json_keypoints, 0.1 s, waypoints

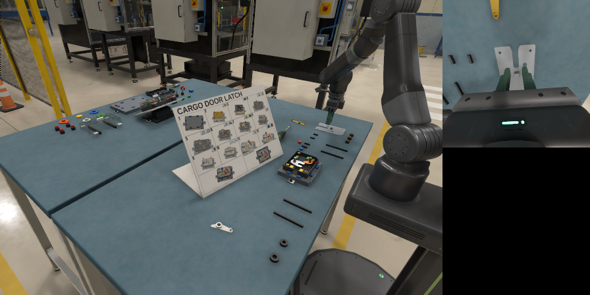R 382 -342 42, 0 0 -100, 6 -100 0, 25. Base. Camera 141 887 553, 51 -69 -52, -80 -60 2
{"arm": {"points": [382.6, -342.3, 161.9, 380.6, -319.5, 42.0, 383.4, -364.4, 41.9]}, "base": [0.0, 0.0, 0.000]}

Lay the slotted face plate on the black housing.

{"arm": {"points": [368.1, -343.1, 145.9, 366.1, -320.3, 26.0, 369.2, -365.3, 25.9]}, "base": [0.2, -0.1, 0.000]}
